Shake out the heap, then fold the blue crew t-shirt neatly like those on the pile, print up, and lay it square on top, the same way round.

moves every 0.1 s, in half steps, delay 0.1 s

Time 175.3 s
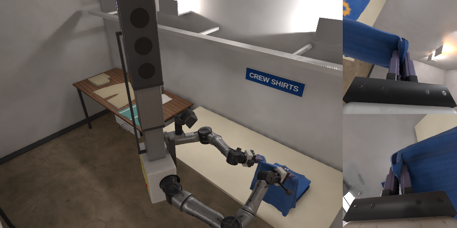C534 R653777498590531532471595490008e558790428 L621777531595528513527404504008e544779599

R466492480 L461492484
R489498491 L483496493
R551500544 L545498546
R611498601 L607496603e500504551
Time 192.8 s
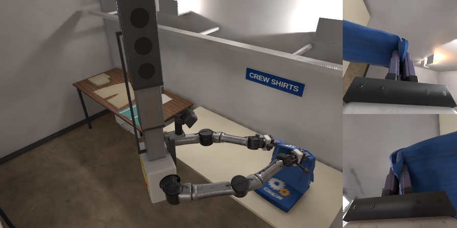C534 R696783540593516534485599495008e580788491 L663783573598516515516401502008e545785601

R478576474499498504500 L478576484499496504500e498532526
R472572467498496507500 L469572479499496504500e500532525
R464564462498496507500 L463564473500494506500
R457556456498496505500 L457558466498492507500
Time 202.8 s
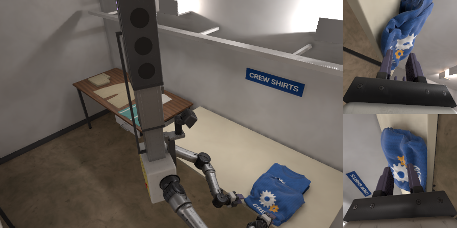C534 R636857486575537555470593478035e540814414 L597860526588535531533406512030e537831590

R520434523489506517509e528456514 L484454510499504503500
R531440540488504519500e545470531 L487462511
R543444557486504522505 L489464510500502500500
R550450572486506522500 L489470510501504502500
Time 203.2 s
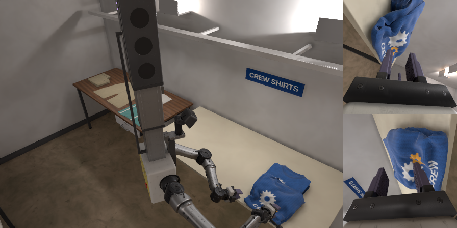C534 R641844491572549549459587472053e546804417 L594850527589537529535407512030e540826594

R555458579486506522505 L489474512
R553470581489504523500 L491476510499502503500
R552480577491504524506 L492478507499504503500
R549486576494502525500 L494480506
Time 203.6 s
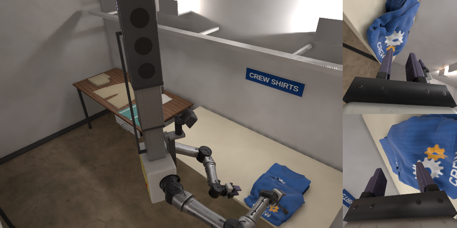C534 R652835507564565542445576466063e562801433 L592844529589538527536407511030e541823598

R546490579498500526505 L494482506501502502500
R544494578500500525500 L494484506499504503500
R540496573500500523500 L496486506499504503500
R532498563498500520500 L497490503
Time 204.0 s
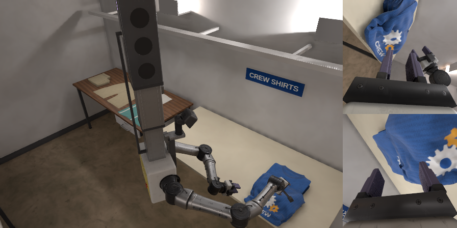C534 R662833523551577540431564465074e574799455 L591840531589539524538408510030e541822601

R523500549498500513500 L498494501501502502500
R514500527500500506500
R505500509501500502503
hold
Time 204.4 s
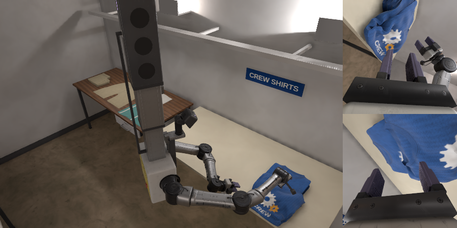C534 R667832534542582540425556464074e579798472 L590839531589541523539409510030e542821602

R501500497500500500500 L500500500
hold
hold
hold
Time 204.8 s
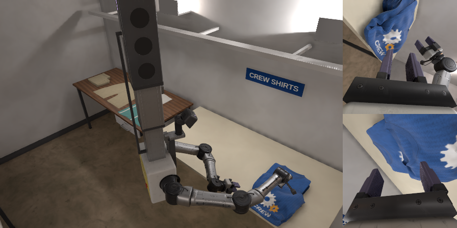C534 R667832533542582540425555464077e579798472 L590839531589541523539409510030e542821602

hold
hold
hold
R501500502
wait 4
R501498497 B500500501
R501498496
R499500492500502500500 B500500503
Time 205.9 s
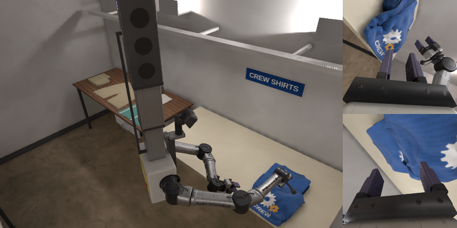C534 R668832534542582540425555464077e579798472 L590839531589541523539409510030e541821602

R499500490 B500500504
R500500487500502500500 B500500505
R500500483500502500500e497494486 B500500505
R500500481500502500500e497494484 B500500506
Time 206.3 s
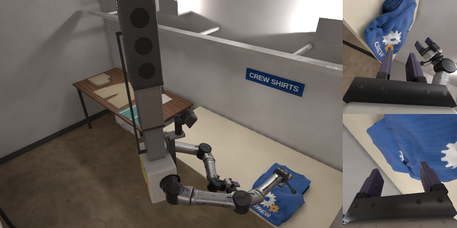C534 R668832534542582540425556464077e579798472 L590839533588541524539409510030e541821603

R499500479500504500500e496498482 B500500507
R499500477e495500480 B500500508
R497500473500504500500e497500478 B500500509
R498500471500504500500e493500475 B500500509
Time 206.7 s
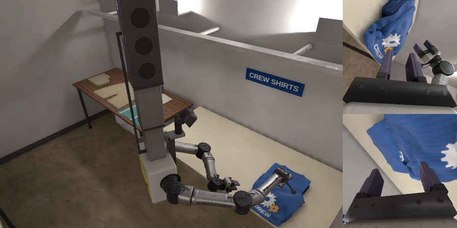C534 R668832534542582540425555464077e580797471 L590839535588541525539409511030e540821605

R500500468500504500500e493498475 B500500510
R499500466500504500500 B500500511
R496500465500504500500 B500500513
R498502463500506500500 B500500513
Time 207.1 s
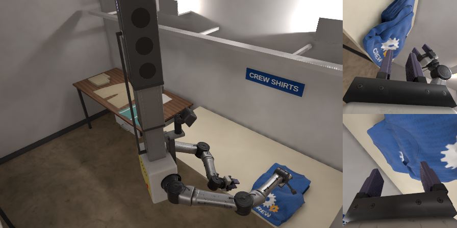C534 R668832533542582540425556465077e581797469 L591838539587541528539409512030e538821607

R499500460500506500500 B500500514
R498500458500506500500 B500500515
R497500454500506500500 B500500516
R496500453500506500500 B500500516
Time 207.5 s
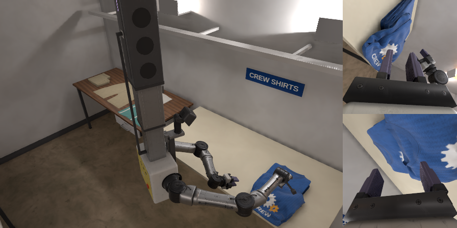C534 R668832534542582539425556465077e582797467 L591839545586541531538409514030e535821610

R498500450500506500500 B500500517
R497500448500508500500 B500500517
R497500448500508500500 B500500518
R496500446500508500500e486492458 B500500519
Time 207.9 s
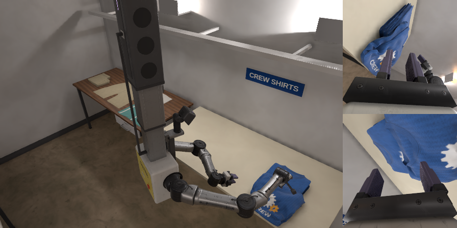C534 R668832533542582540425556465077e584797465 L590839551584541536538409515030e532821614

R496500444501508502500 B500500520
R497500442501508502500 B500500520
R496500440500508500500 B500500521
R497500437500508500500 B500500521
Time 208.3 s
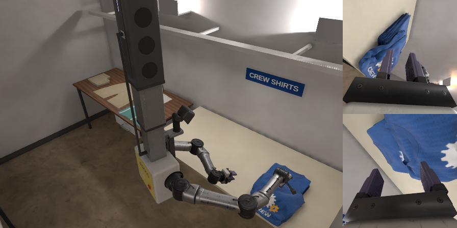C534 R668832534542582540425555465077e585797464 L590839558582541540537409518030e527821618

R497500436500508500500 B500500522
R496500434500508500500 B500500522
R494500434500508500500 B500500523
R496500434500510500500 B500500523
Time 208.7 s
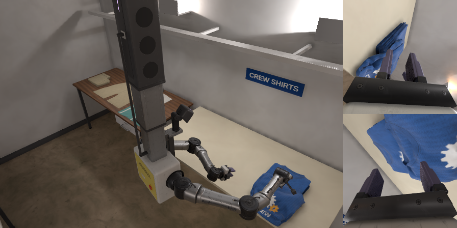C534 R668832533542582540425556465077e586797462 L588839567579541545535409520030e522821622

R496500432500510500500 B500500524
R495500430498510501500 B500500524
R495502430498510501500 B500500525
R495502430500510500500 B500500525
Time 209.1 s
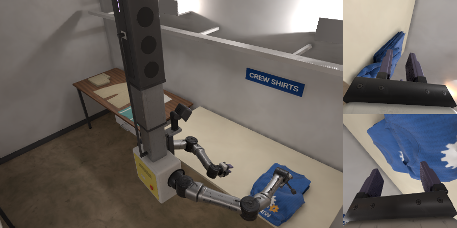C534 R668832534542582540425556465077e587797461 L587839575576541550534409522030e517821626

R496500427500510500500 B500500525
R496498427500510500500 B500500525
R495500425500510500500 B500500526
R495500425500510500500 B500500526
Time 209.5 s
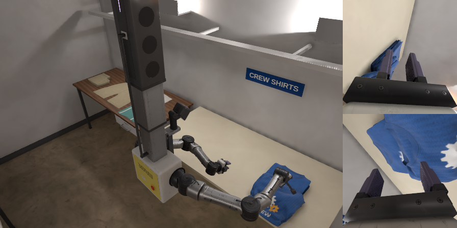C534 R668832534542582539425555465077e588797460 L583839585572541556532409525030e510821630

R495500425500510500500 B500500526
R495500425500510500500 B500500526
R495502424500510500500 B500500526
R495500424500510500500 B500500526
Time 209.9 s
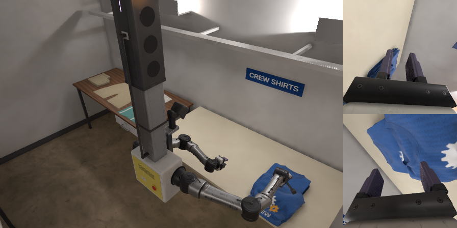C534 R668832534542582539425556464077e589796460 L580839594567541562530409527030e504821634

R495500424500510500500 B500500526
R495500425500510500500 B500500526
R495500425500510500500 B500500527
R495500425501512502500 B500500527
